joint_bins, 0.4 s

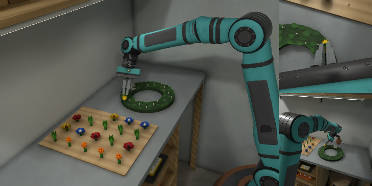R joints 0 14 96 28 78 44, 759 100 62, -12 45 -88, 80 57 19, 6. Camera 36 915 692, 53 -68 -51, -80 -60 -4

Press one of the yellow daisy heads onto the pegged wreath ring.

118 125 120 90 105 165 17
